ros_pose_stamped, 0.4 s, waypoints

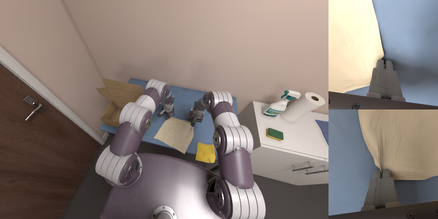R 508 -86 826, -1 0 -100, 1 100 0, 2. L 513 115 826, 0 0 -100, 65 76 0, 2. Base. Camera 14 18 1678, 55 14 -82, 24 -97 0
right_pose: {position: {x: 0.5085, y: -0.0860, z: 0.8257}, orientation: {x: -0.005, y: -1.000, z: -0.001, w: 0.007}}
right_gripper: {position: 0.0024}
left_pose: {position: {x: 0.5135, y: 0.1150, z: 0.8257}, orientation: {x: 0.349, y: 0.937, z: 0.000, w: 0.002}}
left_gripper: {position: 0.0024}
base: {forward: 0.0000, left: 0.0000, turn_left: 0.000}

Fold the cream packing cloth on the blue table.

right_pose: {position: {x: 0.5600, y: -0.0870, z: 0.8209}, orientation: {x: -0.004, y: -1.000, z: 0.001, w: 0.004}}
right_gripper: {position: 0.0038}
left_pose: {position: {x: 0.5651, y: 0.1152, z: 0.8221}, orientation: {x: 0.349, y: 0.937, z: 0.002, w: 0.004}}
base: {forward: 0.0003, left: 0.0001, turn_left: 0.000}
